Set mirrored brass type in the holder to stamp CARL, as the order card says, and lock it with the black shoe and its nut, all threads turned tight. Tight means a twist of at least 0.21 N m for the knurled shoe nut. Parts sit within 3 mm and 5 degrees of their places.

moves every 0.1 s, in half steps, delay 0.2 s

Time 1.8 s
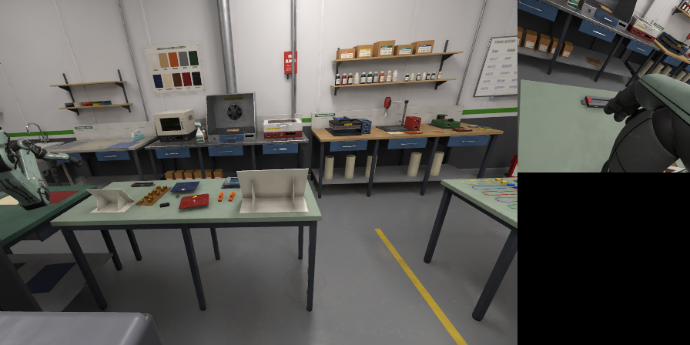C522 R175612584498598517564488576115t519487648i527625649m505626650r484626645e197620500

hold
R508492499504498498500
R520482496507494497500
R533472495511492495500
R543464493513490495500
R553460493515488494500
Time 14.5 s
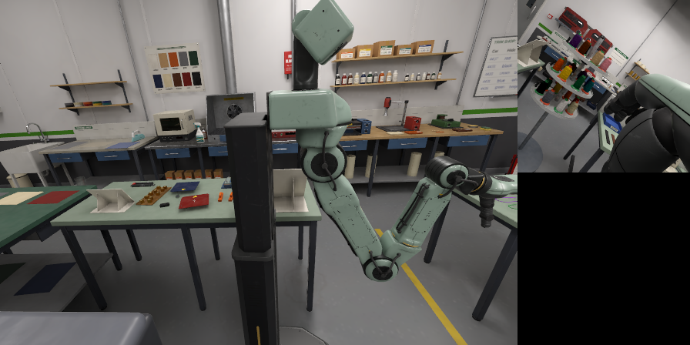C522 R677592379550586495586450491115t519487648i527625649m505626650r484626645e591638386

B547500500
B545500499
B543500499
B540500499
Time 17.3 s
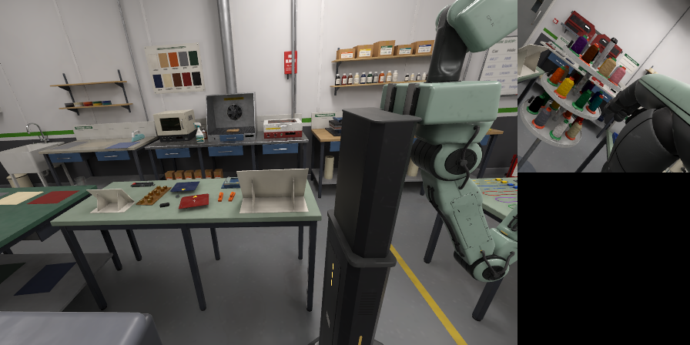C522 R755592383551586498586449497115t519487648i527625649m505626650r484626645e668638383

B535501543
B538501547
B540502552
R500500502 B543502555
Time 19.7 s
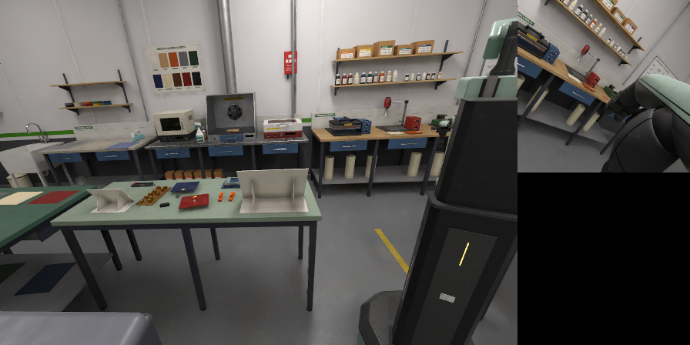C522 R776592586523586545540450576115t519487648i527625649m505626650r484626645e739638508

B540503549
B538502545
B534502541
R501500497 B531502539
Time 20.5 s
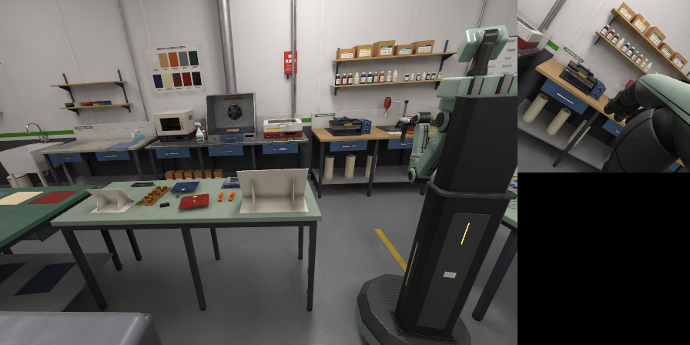C522 R744592632509586549516450585115t519487648i527625649m505626650r484626645e731638547

B514501518
R501498497 B511501513
B507501509
B503501505
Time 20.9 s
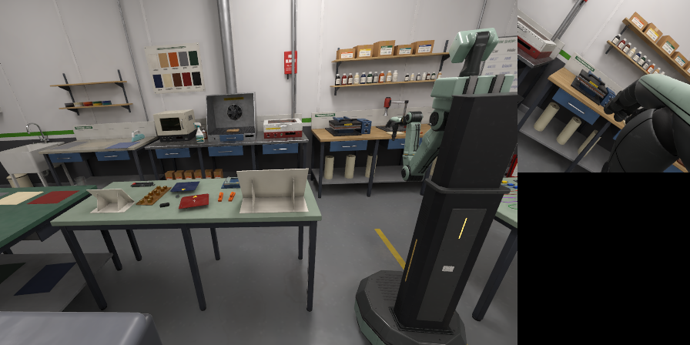C522 R735592642506586550510450586115t519487648i527625649m505626650r484626645e728638556

B503501503
B507501502
B512501501
B518501499
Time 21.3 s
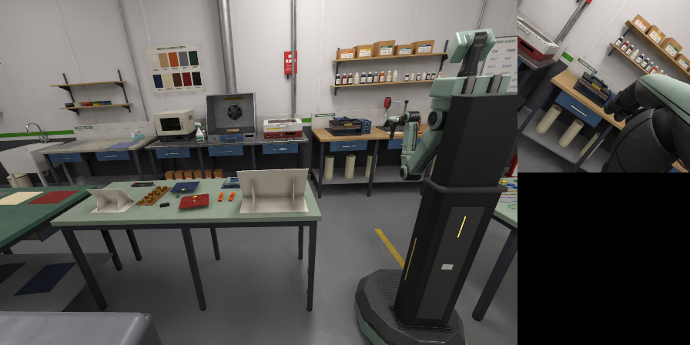C522 R733592644505586550509449586115t519487648i527625649m505626650r484626645e727638559

B524501497
B530500495
B536500493
B540500494
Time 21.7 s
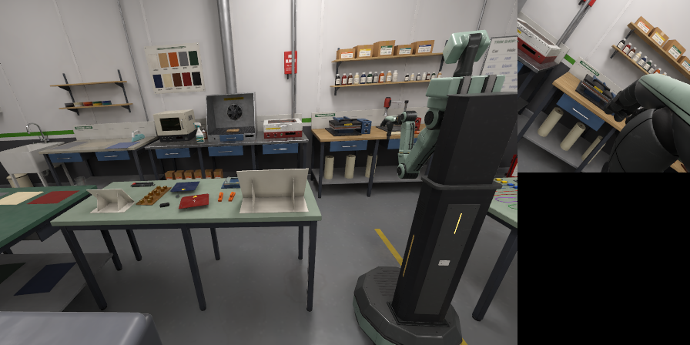C522 R731592652504586550507449586115t519487648i527625649m505626650r484626645e727638566

B544500494
B549499494
B553499494
B556499496
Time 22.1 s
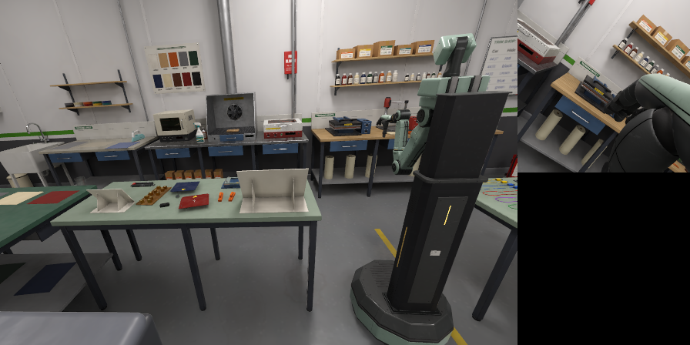C522 R732592670504586550507449586115t519487648i527625649m505626650r484626645e728638584

B559499497
B561499498
B562499499
B564499500
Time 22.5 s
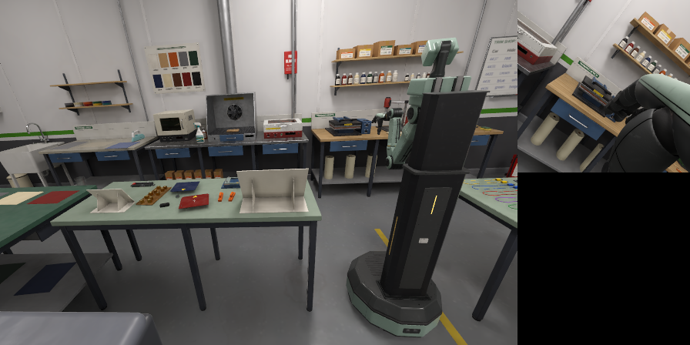C522 R735592694504586550507449586115t519487648i527625649m505626650r484626645e730638608

B565499500
B564499501
B563499502
B562499503
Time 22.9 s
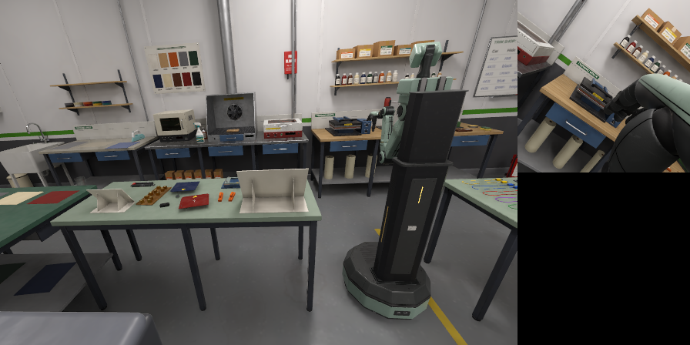C522 R737592723504586550507449586115t519487648i527625649m505626650r484626645e733638636

B561499503
B558499503
B555499503
B552499504
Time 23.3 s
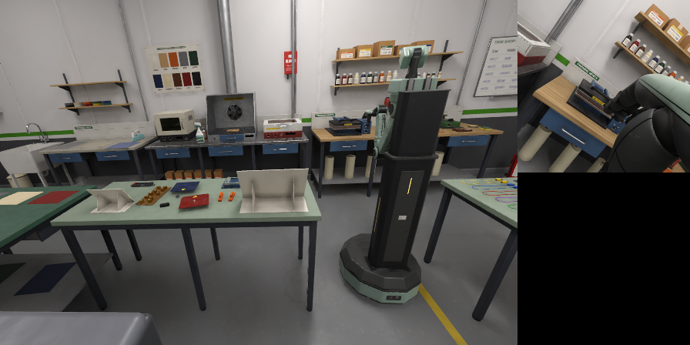C522 R740592750504586550507450586115t519487648i527625649m505626650r484626645e735638664

B548500504
B544500504
B539499501
B534499500
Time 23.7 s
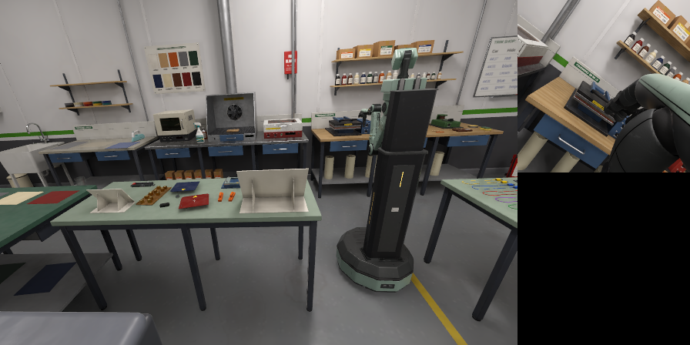C522 R741592774504586550507450586115t519487648i527625649m505626650r484626645e737638687

B529500503
B523500503
B517500501
B511500500
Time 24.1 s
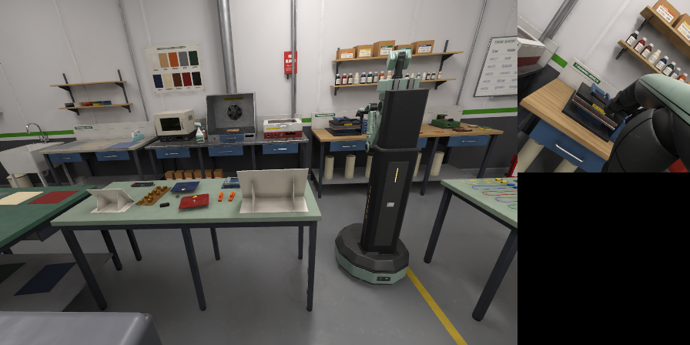C522 R741592789504586550507450586115t519487648i527625649m505626650r484626645e738638703

R501498496 B506500499
B503500500
B504500504
B508500509
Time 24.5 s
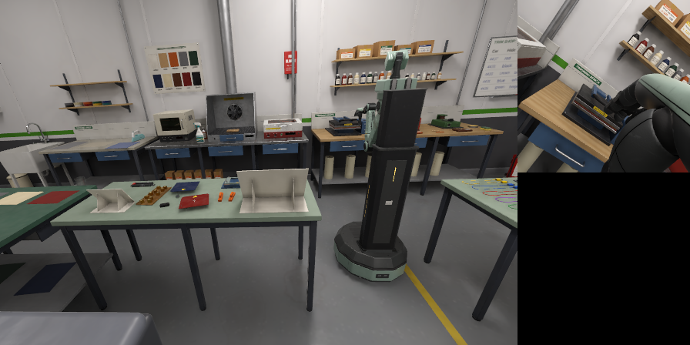C522 R741592795504586550506450586115t519487648i527625649m505626650r484626645e738638708

B513500515
B518500520
B522500525
B525500531
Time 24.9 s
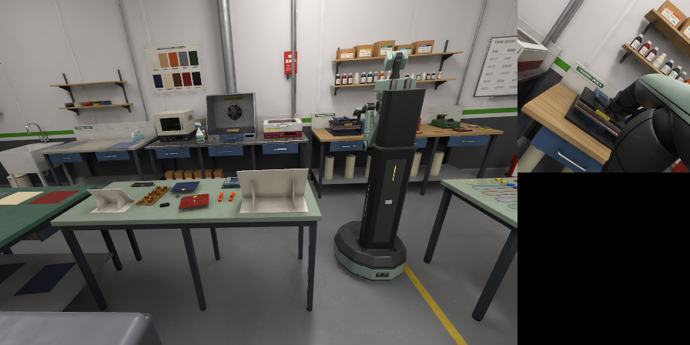C522 R737592798502586551504449586115t519487648i527625649m505626650r484626645e736638712

R498500500 B529501536
B533501540
R496502503 B536501542
B540501547
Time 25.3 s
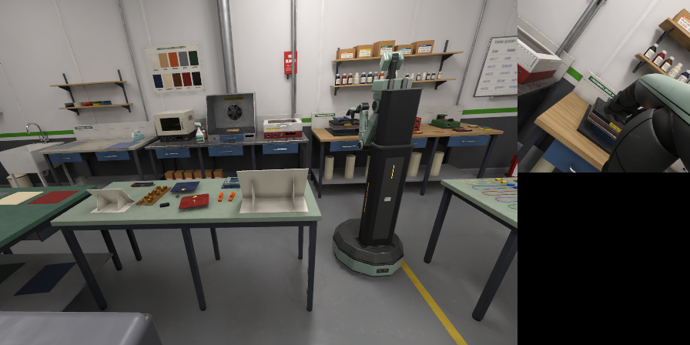C522 R724592809498586551496449586115t519487648i527625649m505626650r484626645e730638723

B543502551
B546502555
B549503557
B551503560
